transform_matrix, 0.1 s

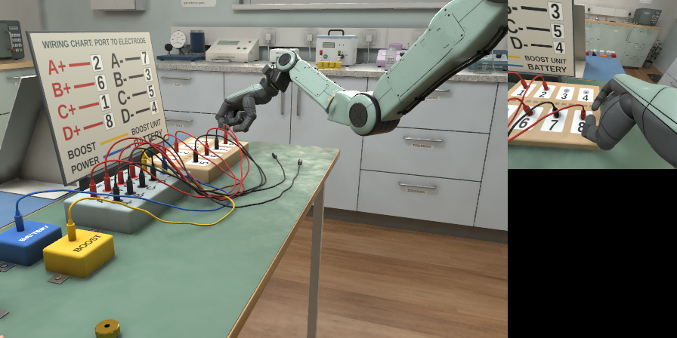R 714 -299 789, 13 48 -87, 97 -25 0, 5, tips 25 39 128, 24 73 130, 8 54 77, -13 51 69. Base. Camera 235 881 1084, 31 -90 -30, -94 -33 1
matrix: 0.218 0.968 0.127 0.714 0.843 -0.252 0.476 -0.299 0.493 0.004 -0.870 0.789; gripper: 0.005; thumb: 0.025 0.039 0.128; index: 0.024 0.073 0.130; middle: 0.008 0.054 0.077; ring: -0.013 0.051 0.069
base: 0.000 0.000 0.000

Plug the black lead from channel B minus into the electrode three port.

matrix: 0.184 0.976 0.118 0.689 0.905 -0.215 0.367 -0.305 0.384 0.040 -0.923 0.814; gripper: 0.006; thumb: 0.023 0.038 0.128; index: 0.023 0.075 0.130; middle: 0.008 0.052 0.086; ring: -0.013 0.050 0.075
base: 0.000 0.000 0.001
